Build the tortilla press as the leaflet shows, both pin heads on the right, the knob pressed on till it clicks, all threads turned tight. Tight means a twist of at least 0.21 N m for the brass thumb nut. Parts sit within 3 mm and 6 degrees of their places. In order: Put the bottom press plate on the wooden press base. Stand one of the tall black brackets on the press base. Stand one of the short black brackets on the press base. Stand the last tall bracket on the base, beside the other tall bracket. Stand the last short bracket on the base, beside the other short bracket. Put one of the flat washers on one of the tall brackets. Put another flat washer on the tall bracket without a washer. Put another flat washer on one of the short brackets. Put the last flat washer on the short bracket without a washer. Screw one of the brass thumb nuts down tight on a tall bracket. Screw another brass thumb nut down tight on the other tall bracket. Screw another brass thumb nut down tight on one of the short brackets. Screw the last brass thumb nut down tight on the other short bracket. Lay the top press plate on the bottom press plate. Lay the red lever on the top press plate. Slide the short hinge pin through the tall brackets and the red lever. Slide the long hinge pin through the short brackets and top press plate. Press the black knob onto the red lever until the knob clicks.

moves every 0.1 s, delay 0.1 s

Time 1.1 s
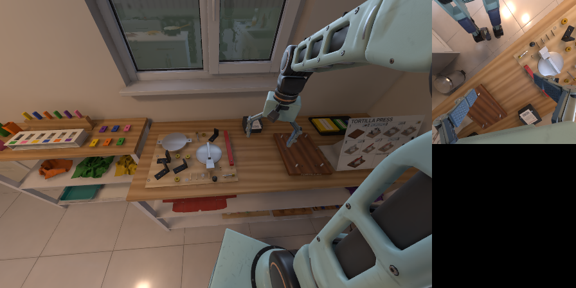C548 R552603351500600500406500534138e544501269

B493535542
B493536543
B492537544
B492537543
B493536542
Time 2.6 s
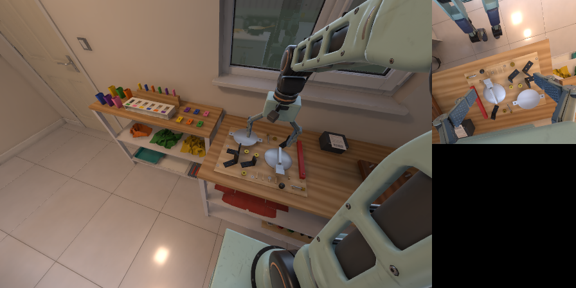C548 R552603351500600500406500534138e542501270

B514500500
B527499500
B533500500
B527500500
hold
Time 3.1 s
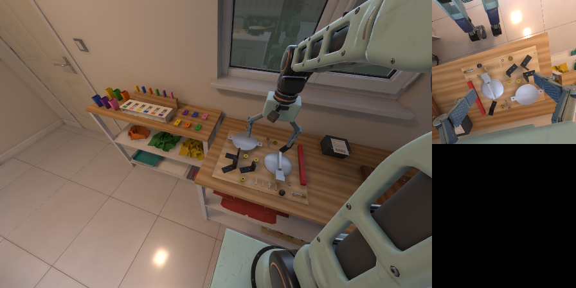C548 R552603351500600500406500534138e541501267

hold
hold
hold
hold
hold
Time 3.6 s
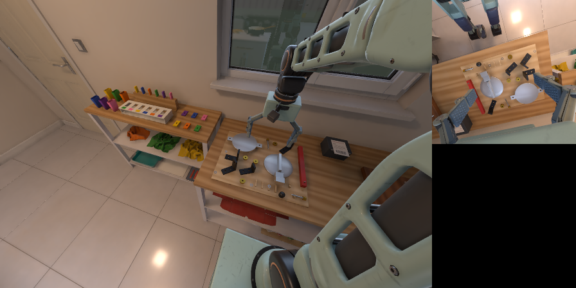C548 R552603351500600500406500534138e542501269

R500499500500501500460
R499494504500504500460
R496490510500508500460
R491499523500513500460
R487512535500518500460
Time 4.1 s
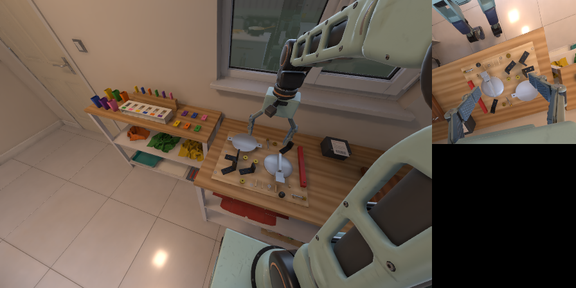C548 R551600354500600500409500542113e542501271

R485524540500521500460
R485530540500522500460
R485533539501523500470
R486534539501523500500
R485533539501523501500
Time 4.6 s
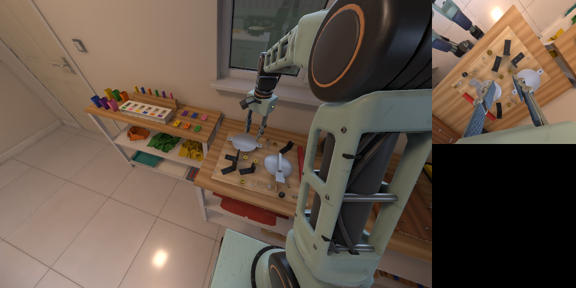C548 R544613374500600499431501572048e538510293

R485533539501523500500
R486533539502523500500
R485534539502523500500
R486533538501522500500
R486534539501523500500
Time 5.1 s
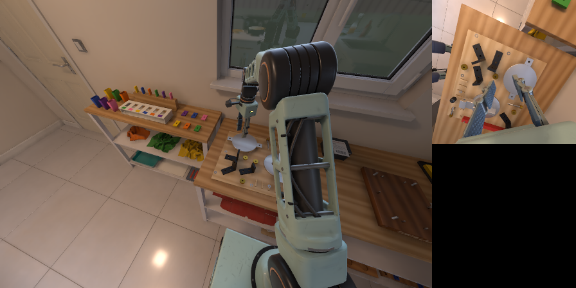C548 R536633397500600499472501596047e531526315

R486534539501523500500
R486534538502523500500
R487533536502522500500
R489532532501520501500
R492529526501517500500
